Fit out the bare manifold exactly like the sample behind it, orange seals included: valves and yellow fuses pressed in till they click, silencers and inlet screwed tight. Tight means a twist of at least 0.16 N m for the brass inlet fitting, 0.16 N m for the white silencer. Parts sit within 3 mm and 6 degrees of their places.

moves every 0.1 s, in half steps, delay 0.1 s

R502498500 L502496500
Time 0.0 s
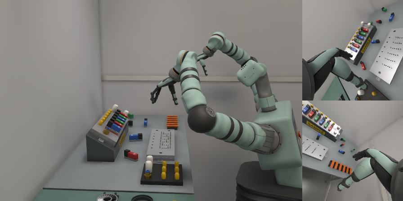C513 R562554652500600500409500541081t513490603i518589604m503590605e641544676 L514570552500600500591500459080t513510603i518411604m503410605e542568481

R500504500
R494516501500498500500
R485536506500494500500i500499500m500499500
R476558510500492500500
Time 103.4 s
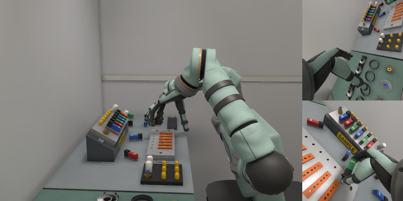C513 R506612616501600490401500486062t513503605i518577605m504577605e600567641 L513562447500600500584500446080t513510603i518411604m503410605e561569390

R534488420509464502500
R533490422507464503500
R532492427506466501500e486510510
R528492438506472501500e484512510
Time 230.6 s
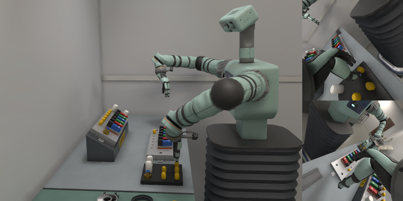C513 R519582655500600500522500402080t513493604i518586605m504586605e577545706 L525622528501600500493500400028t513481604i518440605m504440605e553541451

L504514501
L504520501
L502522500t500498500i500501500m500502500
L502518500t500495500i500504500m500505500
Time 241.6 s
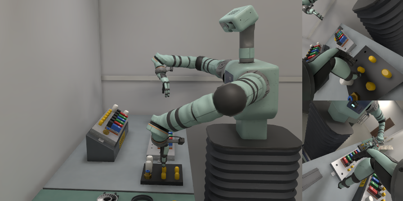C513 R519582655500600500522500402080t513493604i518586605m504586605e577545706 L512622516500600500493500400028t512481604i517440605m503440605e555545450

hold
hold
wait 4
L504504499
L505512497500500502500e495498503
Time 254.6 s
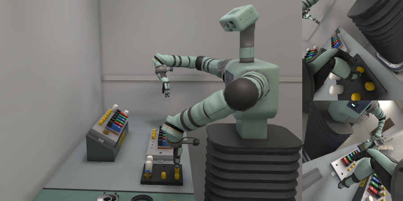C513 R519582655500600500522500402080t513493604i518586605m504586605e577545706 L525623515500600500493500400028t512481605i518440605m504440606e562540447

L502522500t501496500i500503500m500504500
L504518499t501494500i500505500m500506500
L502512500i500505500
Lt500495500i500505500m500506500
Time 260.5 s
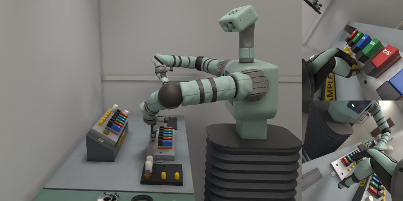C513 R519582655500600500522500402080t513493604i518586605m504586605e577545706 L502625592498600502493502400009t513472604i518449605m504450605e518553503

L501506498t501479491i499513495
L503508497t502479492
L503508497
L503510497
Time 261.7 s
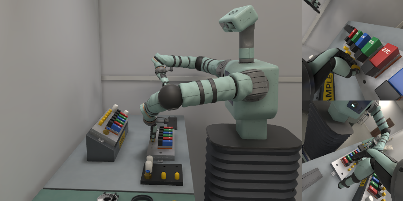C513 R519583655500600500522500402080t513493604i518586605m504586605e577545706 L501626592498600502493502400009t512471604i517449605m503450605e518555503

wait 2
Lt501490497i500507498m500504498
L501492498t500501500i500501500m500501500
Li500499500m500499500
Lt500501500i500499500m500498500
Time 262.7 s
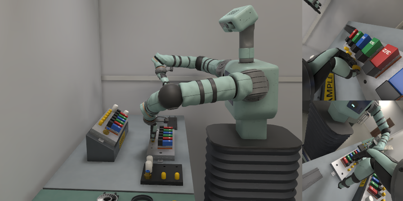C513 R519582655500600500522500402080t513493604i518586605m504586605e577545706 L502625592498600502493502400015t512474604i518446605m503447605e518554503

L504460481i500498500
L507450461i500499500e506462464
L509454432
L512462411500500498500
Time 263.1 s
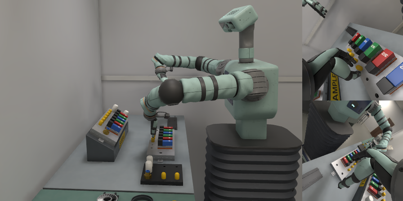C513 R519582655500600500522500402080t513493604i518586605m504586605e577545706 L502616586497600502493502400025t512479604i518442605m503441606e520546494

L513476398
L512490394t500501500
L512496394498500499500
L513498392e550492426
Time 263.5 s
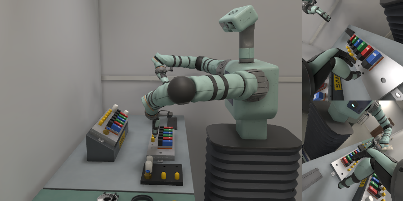C513 R519582655500600500522500402080t513493604i518586605m504586605e577545706 L504612564498600502493502400026t512480604i518441605m503441606e529544474

L513498392
L514500394m500499500
L512500394497502497500
L512502394i500499500
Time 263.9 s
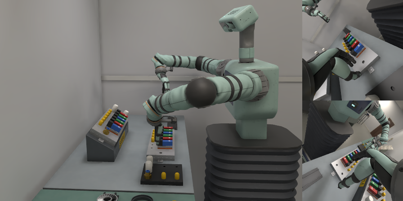C513 R519582655500600500522500402080t513493604i518586605m504586605e577545706 L507612541498600502493501400027t512480604i518441605m503441606e543542459

L512508394
L512512394t500501501
L512520403498500499500e545494473
L511526415t500501500e535496481
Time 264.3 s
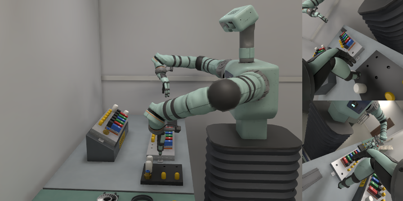C513 R519582655500600500522500402080t513493604i518586605m504586605e577545706 L509614521499600501493501400028t512481604i518440605m503440606e553542451

L509528432e525500486
L506526449
L505520468
L504512481
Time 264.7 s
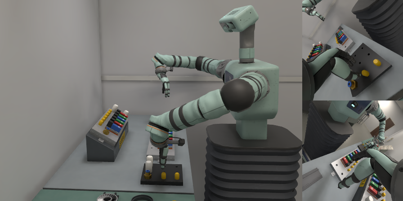C513 R519582655500600500522500402080t513493604i518586605m504586605e577545706 L511621505500600500493500400028t512481604i518440605m503440606e560542448

L504506491
hold
hold
hold
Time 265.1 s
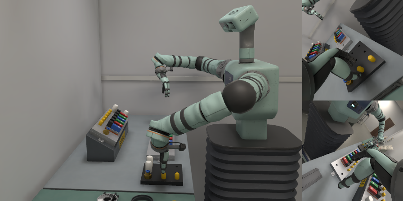C513 R519582655500600500522500402080t513493604i518586605m504586605e577545706 L511622503500600500493500400029t512482604i518440605m503440606e560542447

hold
hold
L500496502
hold
L502498501
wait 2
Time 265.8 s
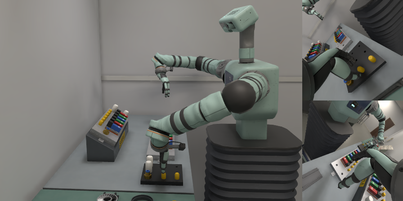C513 R519582655500600500522500402080t513493604i518586605m504586605e577545706 L511622504500600500493500400029t512482604i518440605m503440606e560542447

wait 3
L502504501
L504512501500500498500
L504520499
L504524499t501497500i500503500m501504500
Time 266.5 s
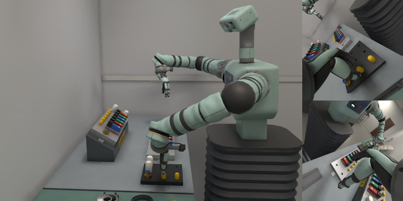C513 R519582655500600500522500402080t513493604i518586605m504586605e577545706 L511624504500600500493500400029t512482604i518440605m503440606e560543448

L502518500t501495500i500505500m501506500
L502510501i500505500
L502504501t500496500i500505500m500506500
L502500500t500496500i500505500m500506500
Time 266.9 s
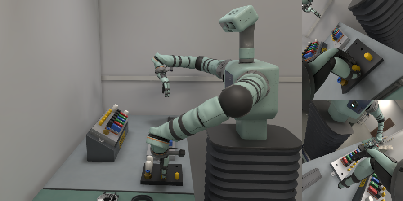C513 R519582655500600500522500402080t513493604i518586605m504586605e577545706 L511628504501600500493500400019t513477604i518445605m504446606e558546448

Li500505500m500506500
Lt500496500i500505500m500506499
Lt500501500i500506500m500501499
Lt500498499i500502499m500502498
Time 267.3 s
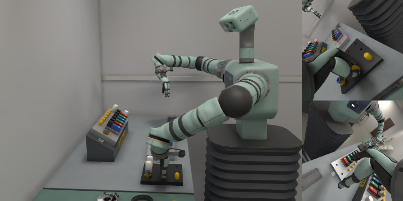C513 R519582655500600500522500402080t513493604i518586605m504586605e577545706 L511629504501600500493500400012t513475605i518449606m504450606e558546448

Lt500493498i500504498m500503498
Lt501490497m500504499
hold
Li499504499
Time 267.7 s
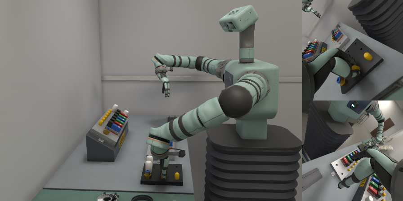C513 R519582655500600500522500402080t513493604i518586605m504586605e577545706 L511629504501600500493500400011t513474604i518451605m504451605e558546448

L502490500t500493498i499505498
L502480500m500505498
L501468512
L498460533
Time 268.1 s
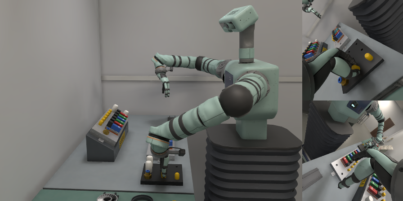C513 R519582655500600500522500402080t513493604i518586605m504586605e577545706 L511626504500600500493500400010t513474604i518450605m503451606e559544448

L495456559
L492452580
L489456593e453490528
L489464599
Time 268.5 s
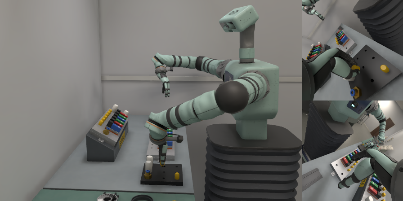C513 R519582655500600500522501402080t513493604i518586605m504586605e577545706 L510618515500600499493500400010t513474604i518451605m503451606e555542450

L490474603
L490484605
L488492606t500490497i500506498
L488496606t500489497e433504572
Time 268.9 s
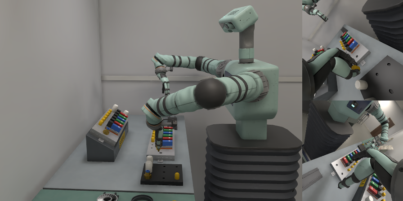C513 R519582655500600500522500402080t513493604i518586605m504586605e577545706 L507612538501600499493499400010t513474604i518451605m503451606e541542460

L488498606i499507498
L488500606m501505498
L490506603
L492514595
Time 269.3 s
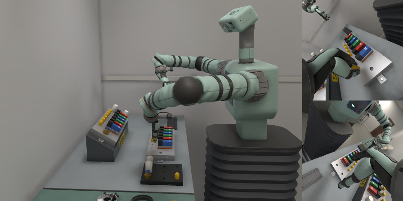C513 R519582655500600500522500402080t513493604i518586605m504586605e577545706 L503613562501600499492499400010t513474604i518451605m503451606e527544477

L494522578e470518571
L495530555e480520556
L496530534
L498524517
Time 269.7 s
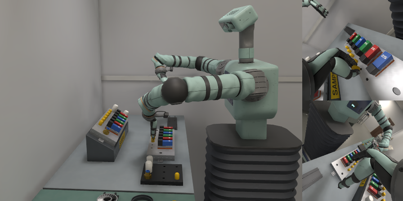C513 R519582655500600500522500402080t513493604i518586605m504586605e577545706 L501618580501600499492499400010t513474604i517451605m504451606e520547493

L501514504
L502504500t500492498i500504498m500504498
hold
L501498498500500502500
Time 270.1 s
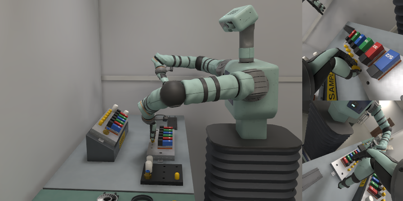C513 R519582655500600500522500402080t513493604i518586605m504586605e577545706 L501621582501600500493500400010t513474604i517451605m504451606e519550496

Li500504499
hold
hold
hold
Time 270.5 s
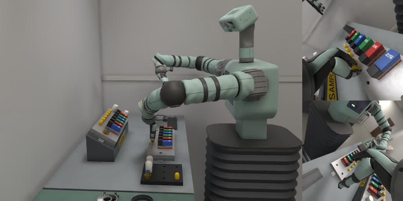C513 R519582655500600500522500402080t513493604i518586605m504586605e577545706 L501622582500600500493500400010t513474604i518451605m504451606e519550496

hold
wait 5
L503496495
hold
hold
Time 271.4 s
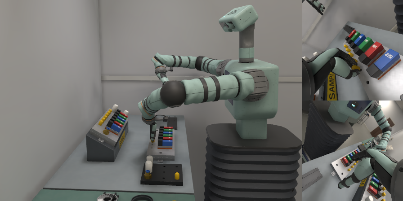C513 R519582655500600500522500402080t513493604i518586605m504586605e577545706 L501621582500600500493500400010t513474604i518451605m504451606e519550495

L502498500
hold
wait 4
L501502498500500502500
L502508500503500503500
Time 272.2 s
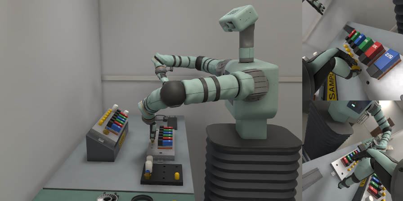C513 R519582655500600500522500402080t513493604i518586605m504586605e577545706 L501622582500600500493500400010t513474604i518451605m504451606e519550495

L504508499503500503500
L504506499501500504500
L501506498
L501506498
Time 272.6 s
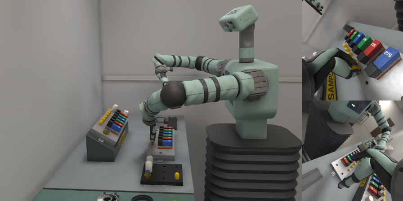C513 R519582655500600500522500402080t513493604i518586605m504586605e577545706 L501624582497600501493501400010t513474604i518451605m504451606e519551495

hold
hold
hold
L503502497t501488497i499507498m500505498
L503506497t501486496i499508497m500506498
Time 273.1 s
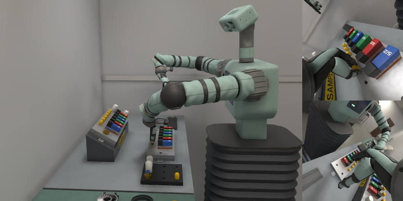C513 R519582655500600500522500402080t513493604i518586605m504586605e577545706 L501625582497600501493501400010t513474604i518451605m504451606e519552495

L502508500t501485496i499509497
L502508500t501486495m500507497
L501510498t501484494i500510496m500507497
L501512498t502481493i500511496m500507497
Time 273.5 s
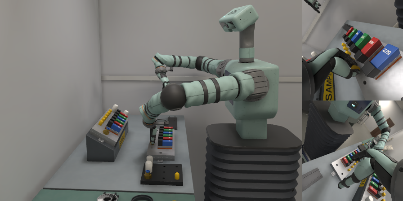C513 R519582655500600500522500402080t513493604i518586605m504586605e577545706 L501626582497600501493501400009t513473604i517451605m503451606e519553496

L501510498t502480492i499512495m501508496
Li499512495
L501504498
L501498498
L501492498
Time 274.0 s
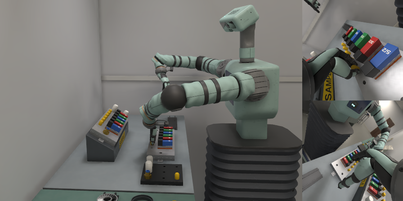C513 R519582655500600500522500402080t513493604i518586605m504586605e577545706 L501627582497600501493501400008t513473604i518452605m503451605e519553496

L503490497
L503490497t501483494i499510496m500508497
Lt501481493i499511495
Lt501480493i498512495m501509496
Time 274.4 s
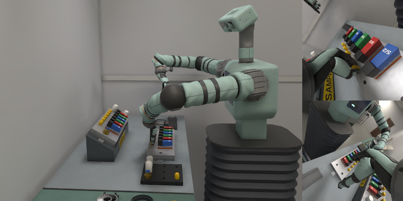C513 R518582655500600500522500402080t513493604i518586605m504586605e577545706 L501626582497600501493500400008t513473604i519451605m503451606e519553495

hold
Lt501485495i499510497m501507497
Lt500495498i500504499m500503499
Lt500500499i501500500m499500500
Lt500501500i501499500m499499500
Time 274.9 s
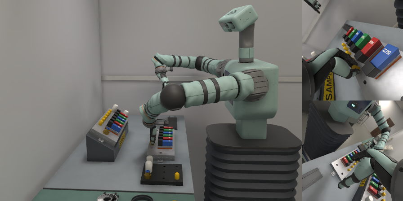C513 R519582655500600500522500402080t513493604i518586605m504586605e577545706 L501626582497600501493501400011t513474604i518450606m503450607e519553495

Lt500501499i501498499m499498499
Lt500502500i500498499m500498499
L501494498500498500500t500505500i500494500m500493499
L501486498t500506500i499493500m500492499
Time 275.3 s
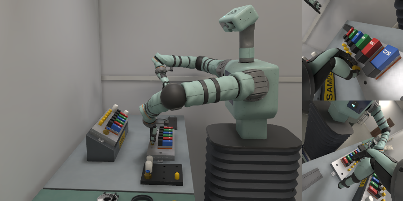C513 R519582655500600500522500402080t513493604i518586605m504586605e577545706 L501625582497600501493501400016t513476604i519447605m503447606e519552495

L503474493t500503501m501494500
L509458477i499497500m501498500
L516448455
L522452429e525464434
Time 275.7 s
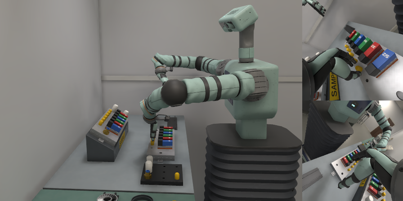C513 R519582655500600500522500402080t513493604i518586605m504586605e577545706 L502619579497600501494501400025t513480605i518442605m504441605e520549493

L527464407500502498500t500501500e537470421
L531478396i500499500
L532490392499500496500m500499500
L532496392
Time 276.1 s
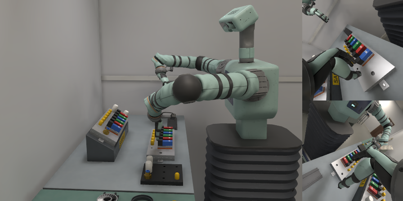C513 R519582655500600500522500402080t513493604i518586605m504586605e577545706 L507612559497600501493501400026t513480605i518441605m504441605e528542475

L532498392
L532498392
L532500392t500501500i500499500
L532504392499502496500
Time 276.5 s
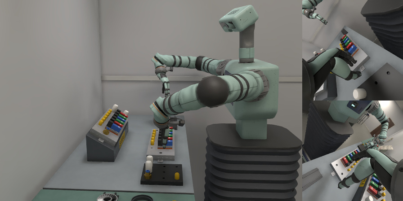C513 R519582655500600500522500402080t513493604i518586605m504586605e577545706 L514612536498600501493501400027t513480605i518441605m504441605e545540457

L532510394e573482460
L530520400
L526526410498500499500
L522530427
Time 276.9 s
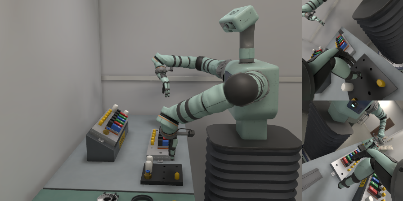C513 R519582655500600500522500402080t513493604i518586605m504586605e577545706 L521616511499600501493501400028t513481605i518440605m504441605e564537446

L518530444m500499500
L512522464
L508512480
L504504491
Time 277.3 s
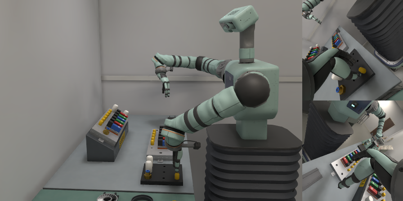C513 R519582655500600500522500402080t513493604i518586605m504586605e577545706 L523622503500600500493500400028t513481605i518440605m504440606e568537445

L503500497
hold
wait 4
L500498502
hold
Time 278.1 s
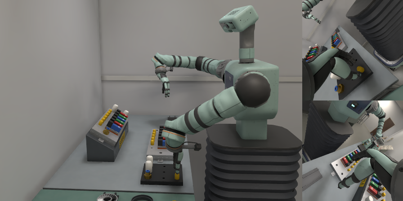C513 R519582655500600500522500402080t513493604i518586605m504586605e577545706 L524622502500600500493500400028t513481605i518440605m504440606e568537445

hold
hold
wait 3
L504506501
L505514503
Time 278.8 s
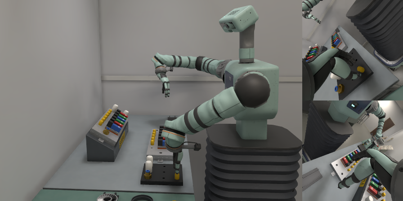C513 R519582655500600500522500402080t513493604i518586605m504586605e577545706 L524622502500600500493500400028t513481605i518440605m504440606e568537445

L505520503
L504522501t500497500i500502500m500503500
L502518500500500498500t500494500i500504500m500506500
L502512500
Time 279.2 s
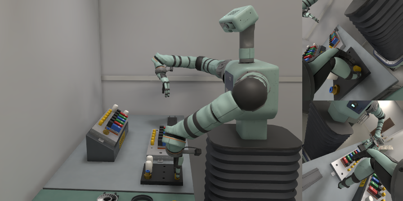C513 R519582655500600500522500402080t513493604i518586605m504586605e577545706 L524627503500600500493500400026t513480605i518441605m504441606e567540445

Lt500495500i500504500m500506500
L502500500t500496500i500504500m500506500
Lt500495500i500504500m500506500
Lt500495500i500504500m500506500
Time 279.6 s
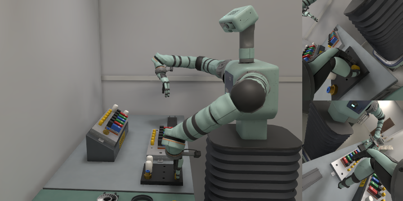C513 R519582655500600500522500402080t513493604i518586605m504586605e577545706 L524629503501600500493500400013t513474605i518447605m504449606e566541445

Lt500500499i500504500m500500499
Li500504500m500500499
Lt500500499
Lt500492499i500501499m500505499
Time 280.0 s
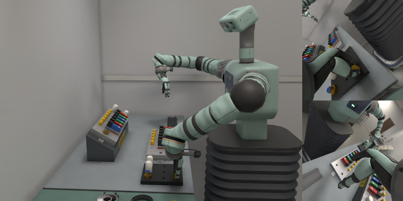C513 R519582655500600500522500402080t513493604i518586605m504586605e577545706 L524629503501600500493500400013t513475604i518450606m504449606e566541445

L502494500t501488497i499503498m500506498
L502484500i499504498
L501474504t500490497
L494466526
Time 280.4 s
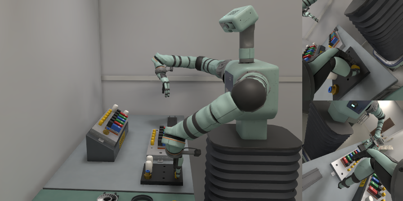C513 R519582655500600500522500402080t513493604i518586605m504586605e577545706 L524626503501600500493500400010t514472604i517449605m503450606e567540445

L485460549
L476460573e457498518
L470462591e439502529
L468472600e427506538
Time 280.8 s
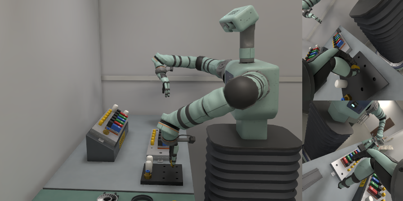C513 R519582655500600501522501402080t513493604i518586605m504586605e577545706 L520619515501600500493500400010t514472604i517449605m503450606e561539447

L469484602t499490497i500506498m501506498
L467490602t499489497i500507498
L467494604t499487496
L467498604m500507497
